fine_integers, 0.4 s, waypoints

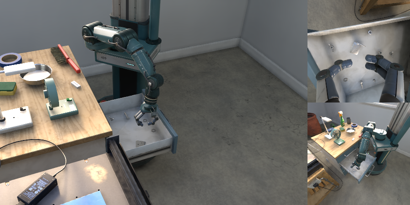R 405 296 142, 25 -7 -97, 59 -78 21, 25, tips 0 -20 108, 10 19 109, -10 19 109. Camera 1531 712 1227, -74 -25 -62, -35 93 5
40539,29572,14213,28099,9674,3200,2487,0,-1992,10781,967,1939,10916,-967,1932,10907

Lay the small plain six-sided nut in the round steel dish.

47742,26956,9225,29815,9735,2944,2530,0,-1986,10783,967,1905,10955,-967,1905,10955
